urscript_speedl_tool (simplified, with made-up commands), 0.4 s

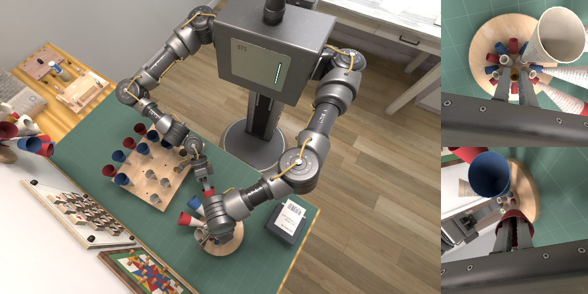R -102 828 158, 25 52 -81, -10 85 52, 10. L -64 843 26, -9 99 -6, -53 0 85, 15. Base. Camera 925, -6 91 40, 100 7 0

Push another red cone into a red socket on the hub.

right: speedl(in_tool([-0.001, -0.004, 0.030, 0.00, 0.00, 0.00]), a=5)
right: rq_move(227)
left: speedl(in_tool([0.000, 0.000, 0.000, 0.00, 0.00, 0.00]), a=5)
left: rq_move(233)
set_base([0.000, 0.000, 0.000])
